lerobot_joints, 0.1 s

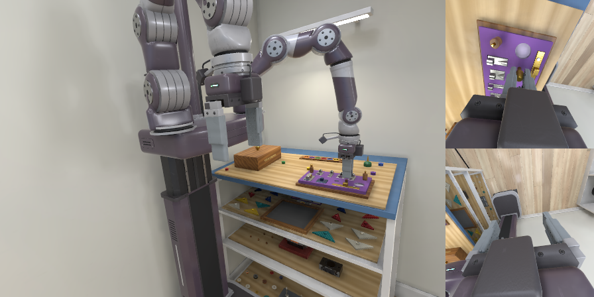R joints 12 -3 25 120 0 38 -12, 332 -246 315, 0 0 -100, 0 -100 0, 94. L joints 23 46 29 95 -1 11 -22, 392 328 69, -1 0 -100, 1 -100 0, 16. Torso joints 872. Base. Camera 567 -549 405, -66 72 -23, 75 65 -11
{"right_j1.pos": 12.1, "right_j2.pos": -3.2, "right_j3.pos": 24.7, "right_j4.pos": 120.2, "right_j5.pos": 0.0, "right_j6.pos": 38.4, "right_j7.pos": -12.2, "right_grip.pos": 100, "left_j1.pos": 22.7, "left_j2.pos": 46.0, "left_j3.pos": 29.1, "left_j4.pos": 94.5, "left_j5.pos": -0.7, "left_j6.pos": 10.7, "left_j7.pos": -21.5, "left_grip.pos": 17, "t1.pos": 872.4, "forward.pos": 0.0, "left.pos": 0.0, "turn_left.pos": 0.0}

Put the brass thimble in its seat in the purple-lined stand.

{"right_j1.pos": 12.1, "right_j2.pos": -3.2, "right_j3.pos": 24.7, "right_j4.pos": 120.1, "right_j5.pos": 0.0, "right_j6.pos": 38.4, "right_j7.pos": -12.1, "right_grip.pos": 100, "left_j1.pos": 22.6, "left_j2.pos": 46.5, "left_j3.pos": 29.2, "left_j4.pos": 94.2, "left_j5.pos": -1.9, "left_j6.pos": 10.4, "left_j7.pos": -20.4, "left_grip.pos": 13, "t1.pos": 872.4, "forward.pos": 0.1, "left.pos": -0.2, "turn_left.pos": 0.0}
